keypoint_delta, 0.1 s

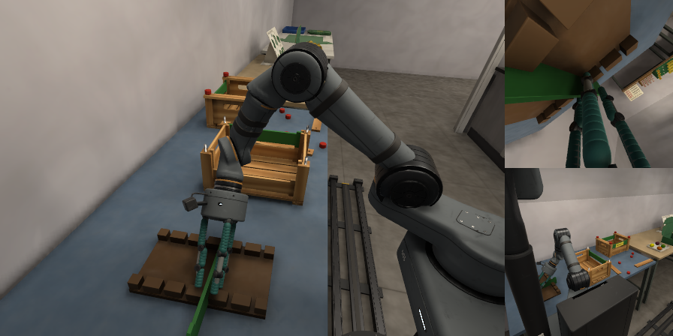R -72 532 334, -13 71 -69, 98 1 -18, 40. Base. Camera 1361, 2 56 83, 100 -3 0

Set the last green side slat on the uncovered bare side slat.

R499502499541500493464499507 B500500500
